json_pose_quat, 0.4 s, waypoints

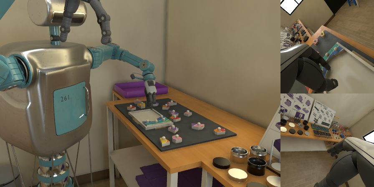R 467 -322 474, 0 0 -100, 100 0 0, 96, tips 15 -12 123, 21 106 124, 4 106 125. L 339 392 85, 0 1 -100, -64 77 0, 16, tips 15 -25 125, 15 -69 126, 6 -43 74. Base. Camera 810 -779 496, -40 88 -26, 91 41 0
{"right": {"position": [0.467, -0.322, 0.474], "rotation": [0.001, -0.707, -0.708, 0.000], "gripper": 0.096, "thumb": [0.015, -0.012, 0.123], "index": [0.021, 0.106, 0.124], "middle": [0.004, 0.106, 0.125]}, "left": {"position": [0.339, 0.392, 0.085], "rotation": [0.001, -0.342, 0.940, 0.002], "gripper": 0.016, "thumb": [0.015, -0.025, 0.125], "index": [0.015, -0.069, 0.126], "middle": [0.006, -0.043, 0.074]}, "base": [0.000, 0.000, 0.000]}

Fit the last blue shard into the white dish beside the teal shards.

{"left": {"position": [0.300, 0.535, 0.085], "rotation": [0.002, -0.513, 0.858, 0.004], "gripper": 0.015, "index": [0.015, -0.068, 0.125], "middle": [0.006, -0.044, 0.074]}}
